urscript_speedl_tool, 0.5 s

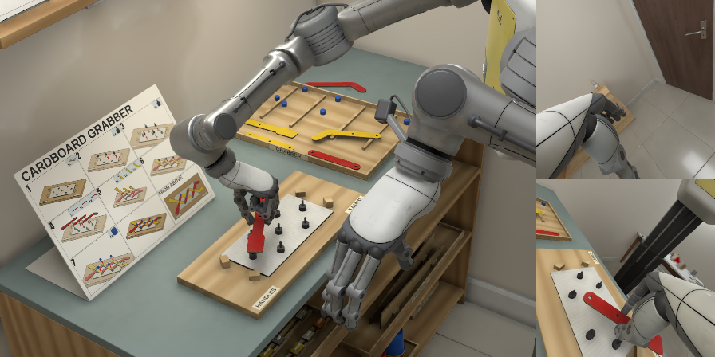R -53 1057 1352, 3 100 0, 99 -3 -11, 9, tips 15 31 134, 17 64 135, 7 48 67, -11 46 60. L 94 680 741, 0 100 0, 72 0 70, 104, tips 9 10 133, 25 -112 135, 6 -113 135, -11 -113 131. Base. Camera 1159, -2 58 82, 100 4 0

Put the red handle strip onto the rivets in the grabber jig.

speedl(in_tool([-0.068, -0.028, 0.066, 0.00, 0.01, -0.26]), a=5) # right
rq_move(255) # right
set_thumb([0.000, 0.000, 0.000]) # right
set_index([0.000, 0.000, 0.000]) # right
set_middle([0.000, 0.000, 0.000]) # right
set_ring([0.000, 0.000, 0.000]) # right
speedl(in_tool([0.000, 0.000, 0.000, 0.00, 0.00, 0.00]), a=5) # left
rq_move(0) # left
set_thumb([0.000, 0.000, 0.000]) # left
set_index([0.000, 0.000, 0.000]) # left
set_middle([0.000, 0.000, 0.000]) # left
set_ring([0.000, 0.000, 0.000]) # left
set_base([0.000, 0.000, 0.000])
